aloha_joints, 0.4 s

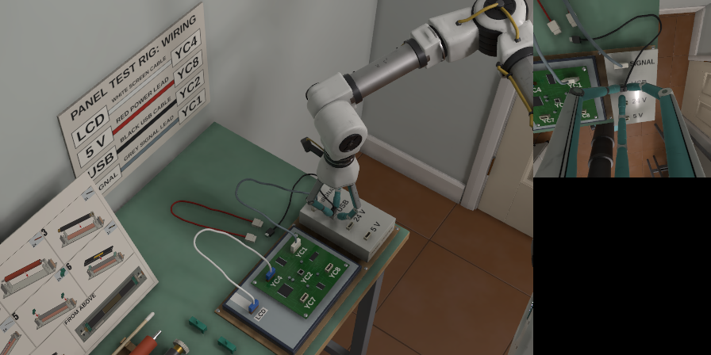R joints 106 52 -118 106 -90 76 7, 476 -236 79, 2 -10 -99, -70 -71 6, 14, tips 0 -10 199, 13 8 201, -13 8 199. Torso joints 390. Base. Camera 142 731 1437, 29 -56 -78, -89 -46 0
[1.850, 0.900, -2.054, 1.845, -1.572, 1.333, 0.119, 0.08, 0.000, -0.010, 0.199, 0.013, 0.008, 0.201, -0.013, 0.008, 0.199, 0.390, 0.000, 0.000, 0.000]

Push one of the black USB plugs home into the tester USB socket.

[1.846, 0.901, -2.055, 1.843, -1.573, 1.329, 0.117, 0.00, 0.000, -0.003, 0.197, 0.004, -0.003, 0.197, -0.013, 0.008, 0.199, 0.390, 0.000, 0.000, 0.000]
